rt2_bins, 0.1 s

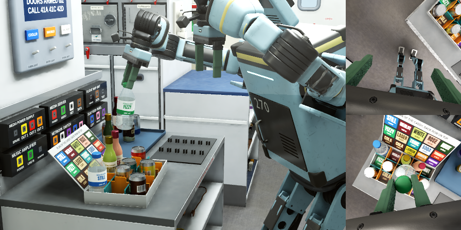R 553 -146 352, 34 -3 -94, 16 -98 8, 29. L 401 163 435, 0 0 -100, 0 -100 0, 110. Base. Camera 916 1370 639, -31 -92 -25, -95 32 0

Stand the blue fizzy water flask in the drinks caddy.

0 135 146 128 127 129 132 199 128 128 128 128 128 128 0 128 128 128
